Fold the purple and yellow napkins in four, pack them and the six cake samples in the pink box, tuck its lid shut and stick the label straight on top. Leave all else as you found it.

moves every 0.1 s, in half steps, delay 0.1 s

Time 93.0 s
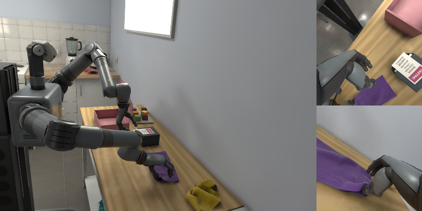C519 R522665476540592506591460513042t517518623i526576625m506576624r485576621e435586407 L478631533566573515572432516036t517479624i526427625m506427625r485427621e411541583

R504488495
R504490495
R503488493
R502488489
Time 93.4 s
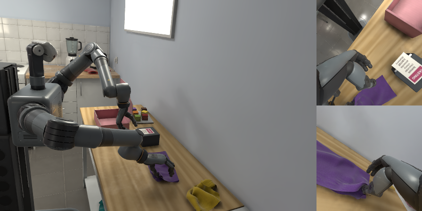C519 R523663475540592506591460513042t517518623i526576624m506576624r485576621e435585407 L478631533566573515572432516036t517479624i526427625m506427625r485427621e411541583

R501488487
R500490486
R498494487
R496498486
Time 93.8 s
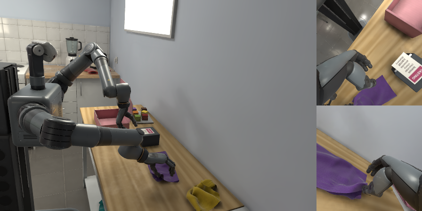C519 R523660473540592506591460513042t517518623i526576625m506576624r485576621e433583405 L478631533566573515572432516036t517479624i526427625m506427625r485427621e411541583

R494500487
R494500484
R496500486
R494500487
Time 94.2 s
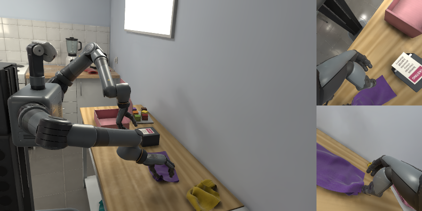C519 R522660470540592506591460513042t517518623i526576624m506576624r485576621e430583403 L478631533566573515572432516036t517479624i526427625m506427625r485427621e411541583

R494500487
R493500486
R492500484
R491502482
